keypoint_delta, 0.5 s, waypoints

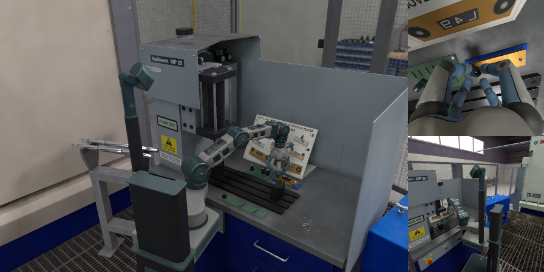R 388 983 1634, 0 100 0, -21 0 -98, 30, tips 0 -25 157, 24 0 157, 0 25 157, -24 0 157. Base. Camera 1034, -2 42 91, 100 4 0

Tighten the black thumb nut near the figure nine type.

R501500499461500489535500512t500500500i500500500m500500500r500500500 B500500500
